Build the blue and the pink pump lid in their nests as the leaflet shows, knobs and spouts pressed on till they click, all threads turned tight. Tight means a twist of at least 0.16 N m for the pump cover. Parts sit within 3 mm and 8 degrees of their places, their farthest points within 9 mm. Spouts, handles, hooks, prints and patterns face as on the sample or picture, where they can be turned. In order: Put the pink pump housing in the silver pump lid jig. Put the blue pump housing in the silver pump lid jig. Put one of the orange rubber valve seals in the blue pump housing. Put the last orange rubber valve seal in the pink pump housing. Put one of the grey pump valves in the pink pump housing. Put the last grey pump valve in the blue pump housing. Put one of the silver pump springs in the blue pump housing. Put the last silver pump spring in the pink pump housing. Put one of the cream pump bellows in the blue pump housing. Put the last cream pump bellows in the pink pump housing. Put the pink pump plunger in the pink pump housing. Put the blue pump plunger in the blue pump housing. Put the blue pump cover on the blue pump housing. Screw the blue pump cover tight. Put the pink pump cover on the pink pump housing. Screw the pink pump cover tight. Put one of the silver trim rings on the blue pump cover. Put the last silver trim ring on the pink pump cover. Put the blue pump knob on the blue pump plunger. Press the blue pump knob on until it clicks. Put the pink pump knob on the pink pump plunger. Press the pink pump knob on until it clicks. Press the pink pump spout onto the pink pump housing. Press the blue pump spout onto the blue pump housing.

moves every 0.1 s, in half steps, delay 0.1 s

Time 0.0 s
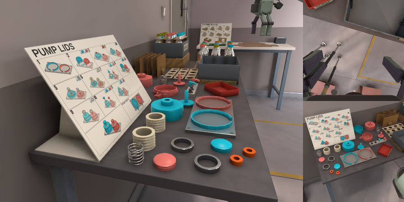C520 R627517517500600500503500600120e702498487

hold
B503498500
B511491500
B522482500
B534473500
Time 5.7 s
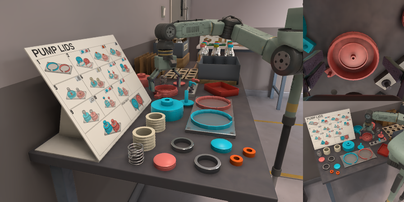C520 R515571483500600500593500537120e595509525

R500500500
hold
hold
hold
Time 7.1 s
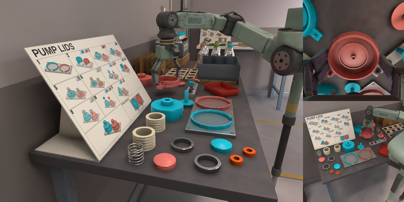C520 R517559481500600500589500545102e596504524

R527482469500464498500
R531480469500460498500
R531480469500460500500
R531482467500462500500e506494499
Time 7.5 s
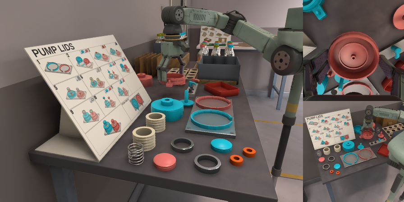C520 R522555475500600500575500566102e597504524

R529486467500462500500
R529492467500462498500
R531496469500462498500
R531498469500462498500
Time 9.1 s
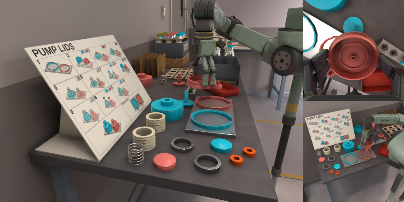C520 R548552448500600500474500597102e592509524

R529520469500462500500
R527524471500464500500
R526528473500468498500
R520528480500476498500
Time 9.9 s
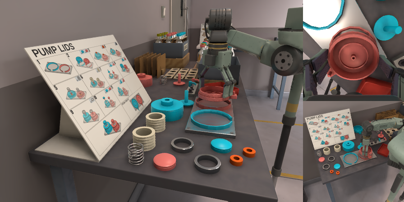C520 R557560438500600500438500579102e585517522

hold
R500502500
R500514498500502500500
R500526498500504500500e502502502
R498528500500504500500e502506502
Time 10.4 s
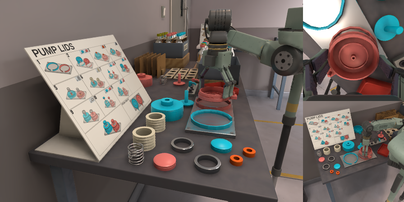C520 R557561438500600500439500579102e585517522

R500522502
R500518500
R500518500
R500512500
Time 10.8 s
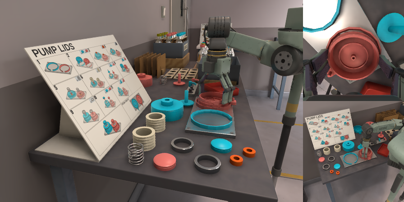C520 R556566438500600500440500580102e585519523

hold
hold
R500502500500500500514
hold
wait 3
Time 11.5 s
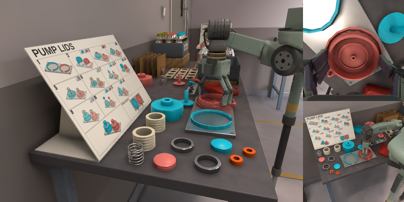C520 R556568438500600500440500580102e585520523

hold
hold
hold
hold
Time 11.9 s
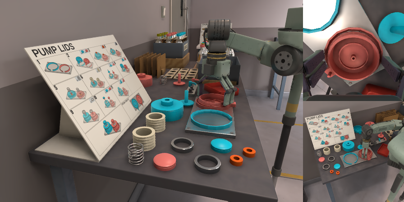C520 R556568438500600500440500580116e585520523

hold
R498478500
R494456503
R481440510500502500497e510458495
R464442522e522440494
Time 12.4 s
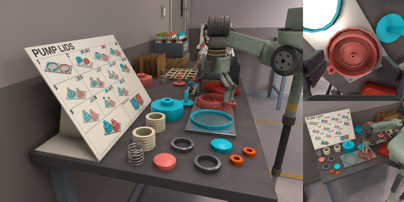C520 R556564438500600500440500580116e585518523

R441452534500504500500e520454498
R422464546e508480497
R411474551500504502500
R405474556502504502500
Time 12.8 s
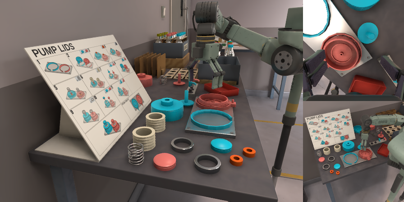C520 R545553445501600500442501581113e588510522

R407476553502504500500
R405476556502506500500e486474483
R403476556e490458479
R405472554500504504500e484466477
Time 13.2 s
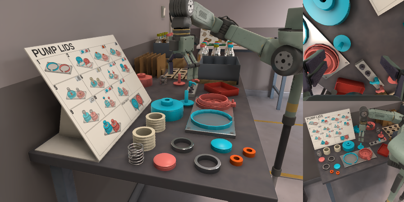C520 R525548456502600500444501583113e585509520

R405472554500504504500e470488477
R403474556500506502500e461494472
R405476554e456494466
R405476554502504502500e454492460
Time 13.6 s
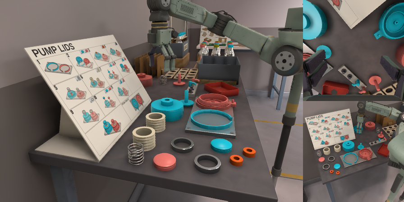C520 R506542467501600499447501585113e579504515

R405474554502504502500e447492453
R405474554502506504500e445494447
R416480546e446496445
R428484539502504502500e452496442
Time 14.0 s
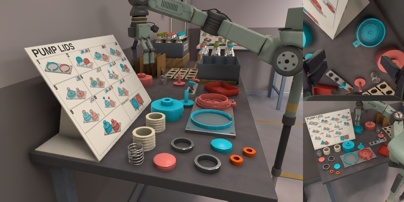C520 R487537478501600499450501586113e568503505

R447496529
R464508520
R479532510
R488552505
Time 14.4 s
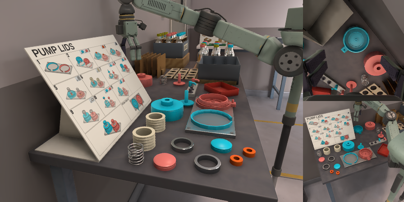C520 R475536485501600499451501587113e560503495

R494576503
R498594500e511542533
R500596500e511542531
R500586502e511540525
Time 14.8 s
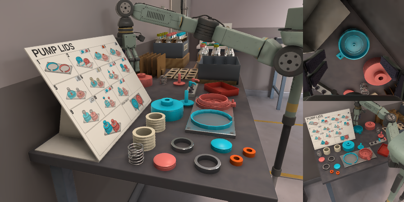C520 R474550486500600500451500587113e560510499

R500570500e508532517
R500552500e505524512
R500524498e503516506
Re502504502
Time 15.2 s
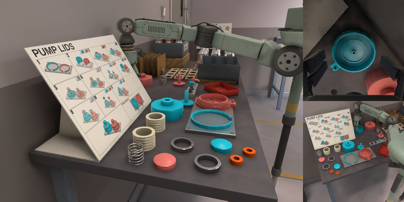C520 R474565486500600500451500587113e561517503

R500500500
hold
R500502500
R498510500500502500500
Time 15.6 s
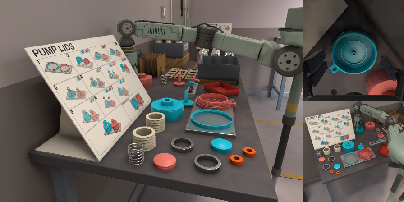C520 R474566486500600500451500587113e562517503

R498518502500504500500
R498520502
R500518502500502500500
R500510500
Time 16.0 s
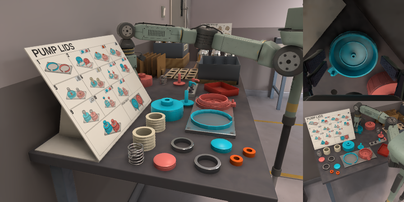C520 R473569486500600500453500588113e561519504

hold
hold
R500500500500500500486
hold
